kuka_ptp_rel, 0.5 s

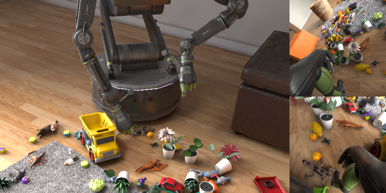R joints 25 18 -92 42 70 0 34, 321 -88 44, -28 43 -86, 96 10 -26, 11, tips 17 29 106, 18 65 108, 6 44 74, -10 40 66, -21 39 59. L joints 60 40 -116 108 5 -56 98, 387 132 273, -1 0 -100, -98 20 1, 31, tips 16 -15 107, 16 -78 107, 6 -44 74, -10 -40 66, -21 -39 60. Torso joints 8. Camera 1688 -387 1119, -82 21 -53, 23 97 3

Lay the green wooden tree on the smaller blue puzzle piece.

R: PTP_REL {A1 5.30, A2 -0.89, A3 -17.43, A4 -2.14, A5 6.37, A6 8.54, A7 9.31}
R: GRIP(11.4)
L: PTP_REL {A1 -0.06, A2 -0.03, A3 0.00, A4 -0.07, A5 -0.06, A6 0.02, A7 0.03}
L: GRIP(30.6)
